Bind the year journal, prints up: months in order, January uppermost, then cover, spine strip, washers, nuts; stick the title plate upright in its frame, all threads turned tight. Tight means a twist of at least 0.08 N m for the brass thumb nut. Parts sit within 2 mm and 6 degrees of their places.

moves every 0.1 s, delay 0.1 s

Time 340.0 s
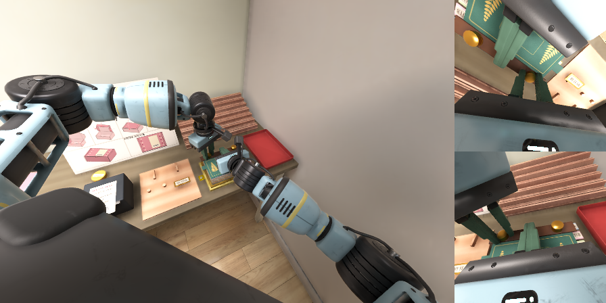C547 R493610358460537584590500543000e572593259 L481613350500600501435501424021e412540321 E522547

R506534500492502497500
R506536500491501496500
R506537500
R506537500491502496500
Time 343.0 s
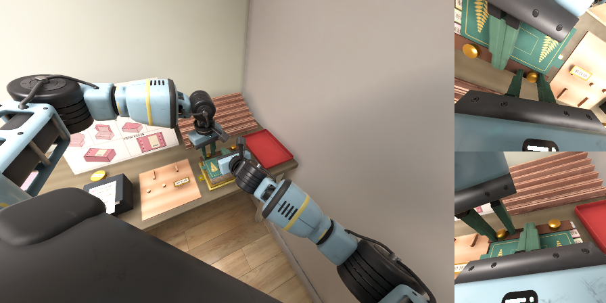C547 R494610357460536584591500542000e572594257 L481613351501600499422500438030e412540321 E522547

R503524501494501497500 L501504502502490500500
R504528500493501498500 L501504501501490500500
R504530500493501497500 L502504501501492500500
R505533500 L502504501500495500500
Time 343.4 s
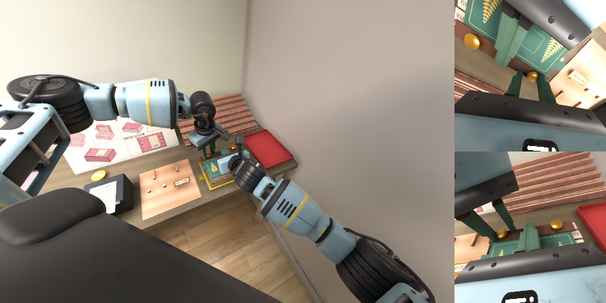C547 R494611357460537584590500543000e572593258 L481613352500600501431501428029e412540321 E522547

R505535500492502497500 L502504501500497500500
R506537500491502496500
hold
R507537500491502496500 L501504501499500499500
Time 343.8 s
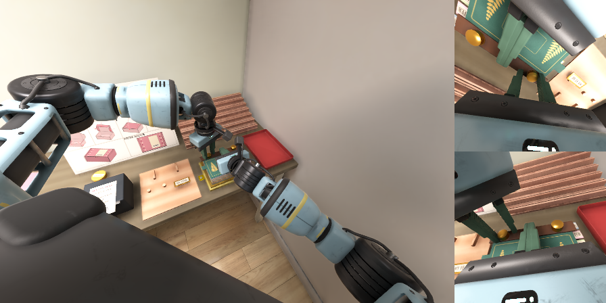C547 R493611358460537584590500543000e571594259 L481613352499600502435501424029e413540321 E522547

hold
hold
L501504502499500500471
hold
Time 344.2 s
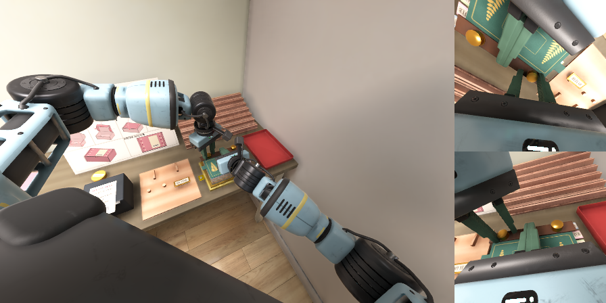C547 R493611358460537584590500543000e571594258 L481613352500600502435501424029e412540321 E522547

hold
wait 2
L503505504
L503508504
L502512504
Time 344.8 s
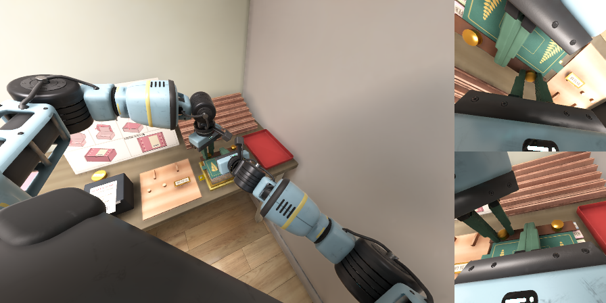C547 R493611358460537584590500543000e571594259 L480613351499600501435500424021e412540322 E522547

L501516503499500500500
L499521503
L498524502499501501500
L498525502498507501500
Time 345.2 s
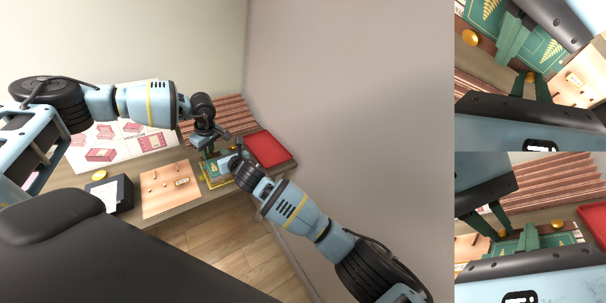C547 R493611358460537584590500543000e571594259 L480613352499600502435501424021e412541322 E522547

L498525502498515501500
L498525502499520501500e503506501
L498525502499521502500
L497525503499521502500
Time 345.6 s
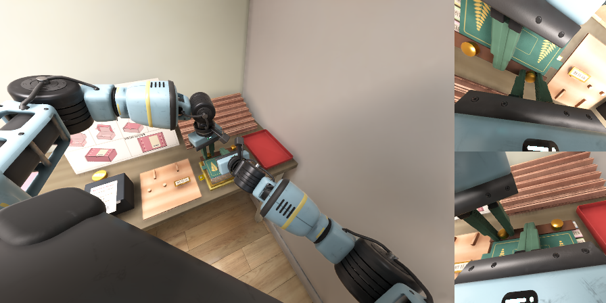C547 R493611358460537584590500543000e571594259 L480613352500600501419501441020e412540322 E522547

L497525503499521502500
L497525504499522502500
L496525504500523502500
L496525504500523502500
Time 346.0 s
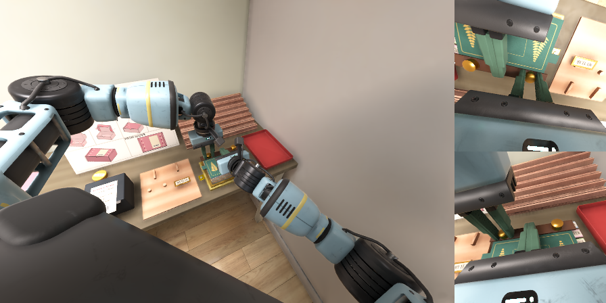C547 R493611358460537584590500543000e571594259 L481613351500600500408500461021e412541322 E522547

L496525504500522502500
L497525504500522502500
L497525505500521503500
L497525505500515502500
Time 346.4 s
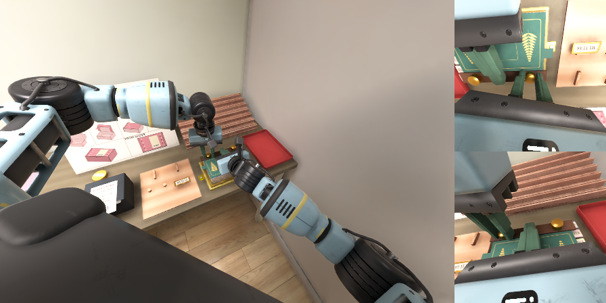C547 R493611358460537584590500543000e571594259 L480613351500600500401500488021e412541322 E522547

hold
L497525504500504502500
hold
L498523504
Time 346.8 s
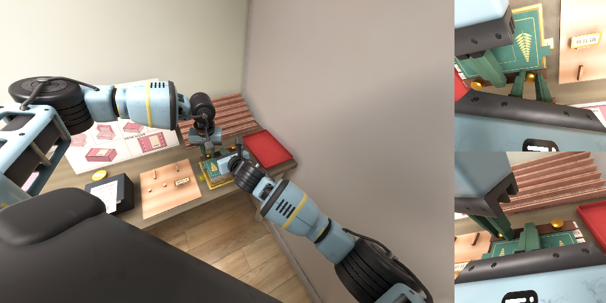C547 R493611358460537584590500543000e571594259 L480613351500600501400500496021e412541322 E522547

L500513503499502501500
L502503502498502500510e500497500
L502501502499502500508e500497500
Le501497500
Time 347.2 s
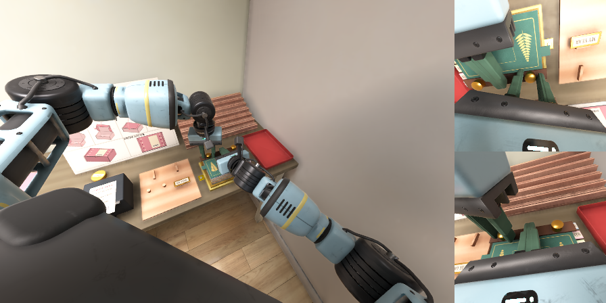C547 R493610357460536584590500543000e571594258 L481612350500600500400500497031e412540321 E522547

L501501502
L500502503499497500500
L500503503499477500500
L500503503499456500500
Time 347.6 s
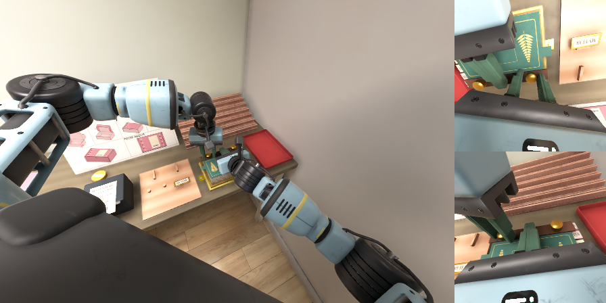C547 R493611358460537584590500543000e571594258 L481613350500600500400500491029e412540321 E522547

L500503503499446500500
L500502503500448500500e500497500
L500502503500467500500
hold
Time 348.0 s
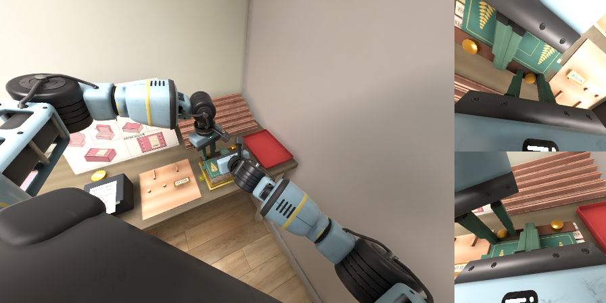C547 R493611357460537584590500543000e571594258 L481612350500600500432500427029e412540321 E522547

hold
L500503503500500500471
hold
hold
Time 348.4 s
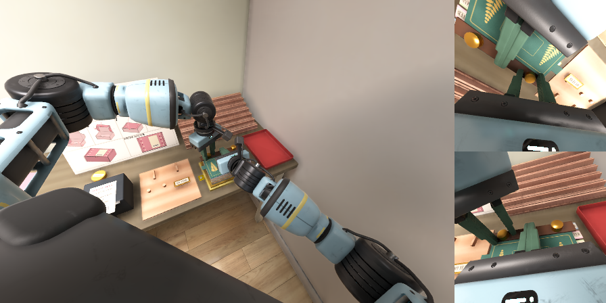C547 R493611358460537584590500543000e571594258 L481612350500600500435500424021e412539321 E522547

R506537500
hold
L501504503
L500507503
L499511503
L498515503499500501500
L497522503
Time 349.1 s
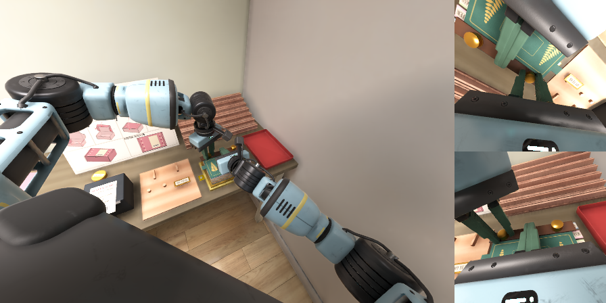C547 R493611358460537584590500543000e571594259 L481613351500600500435501424021e412540322 E522547

L496527504499501502500
L495528504499506502500
L495528504498512502500
L496528503497515502500
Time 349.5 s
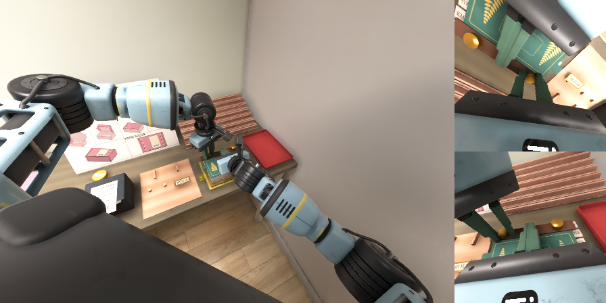C547 R493611358460537584590500543000e571594260 L481613352500600502433501426021e412540323 E522547

L496528503497515502500
L496528503497515502500
L497528503497515502500
L497528502497515503500
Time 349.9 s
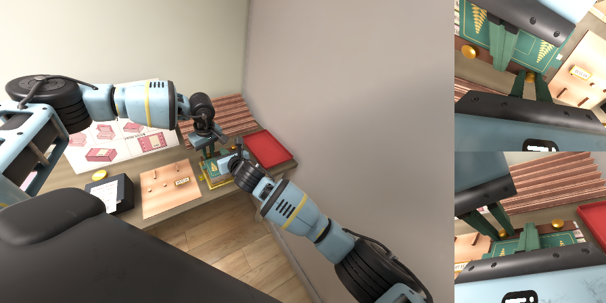C547 R493611358460537584590500543000e571594260 L480613352501600502419502442021e412540322 E522547

R501505506499500500500 L501504505499497500500
L500504506
R499505504
hold
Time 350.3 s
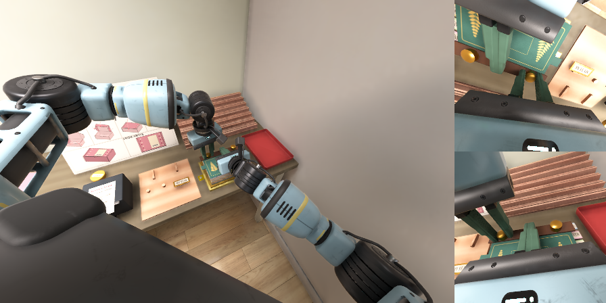C547 R493610357459535584590500543000e571594257 L480612350501600499417500444021e411540320 E522547

hold
R500501499499501500500 L501503505502499500510
R500497497500502500500 L501502505502499500508
R500496497 L500502504501497499500
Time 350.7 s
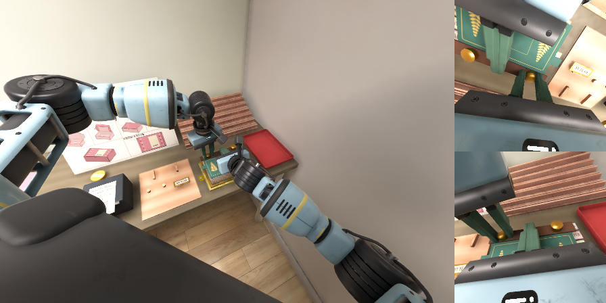C547 R493610357460536584590500543000e571594257 L480612350500600500417500444023e412540320 E522547

L500501500501495499500
L501501500501492500500
L501501499500489500500
L501500499500487500500
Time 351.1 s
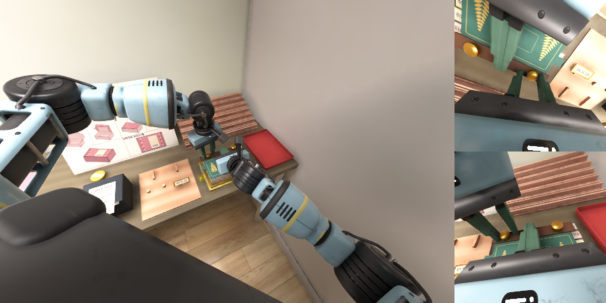C547 R493609356461536585591500542000e571595256 L480612351501600502422502438029e411540320 E522547

L501500499500487500500
L501500499500491500500
L501500500500495500500
L501500500500497500500
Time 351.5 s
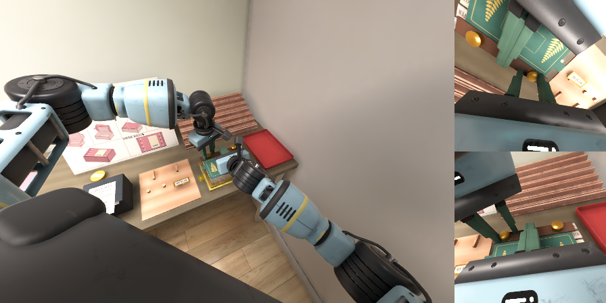C547 R493609356461536585591500542000e571595256 L480612350500600502434501425029e412540320 E522547

hold
hold
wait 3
R500502500
hold
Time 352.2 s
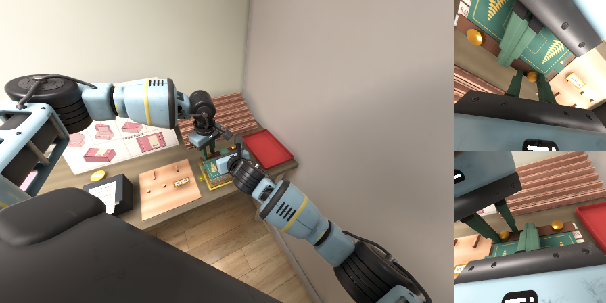C547 R493609356461536585591500542000e571595256 L481612350500600502436501423029e412540320 E522547

hold
hold
R500505500499500500500
R500510500498500499500
R500513500497499499500
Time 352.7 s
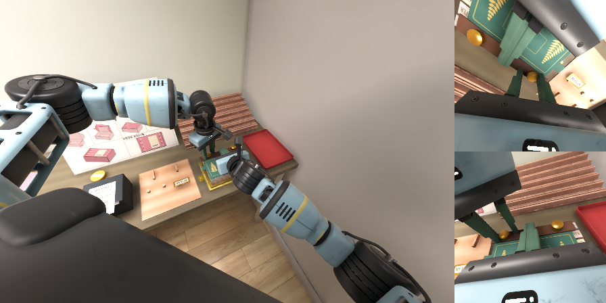C547 R493610356461537585591500542000e571595256 L481612350500600502436501424029e412540320 E522547

R500518500
R502521500496500498500
R503524500494501497500 L500502501
R504527501 L499502499499501499500
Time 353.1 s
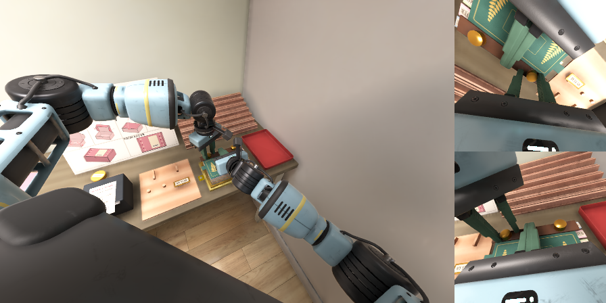C547 R492610356459536584590500543000e570595257 L481612351500600502436501424029e412540321 E522547

R505529500493501497500 L499502498498502499471
R506531500
R506532501
R506533500492502496500
